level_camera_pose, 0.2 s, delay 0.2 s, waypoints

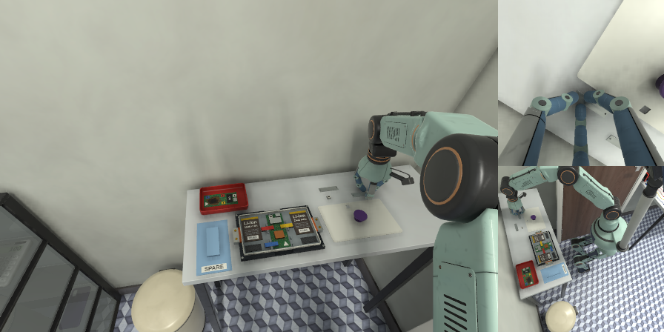R 393 574 494, 17 99 3, -97 17 -18, 12, tips 0 -13 146, 13 7 146, -12 7 146. Base. Camera 1390, 0 68 73, 100 0 0
R598643374517599503403517482012t500500500i500500500m500500500 B500500500

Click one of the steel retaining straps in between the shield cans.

R598644374517598503403517482000t500508500i494497500m506497500
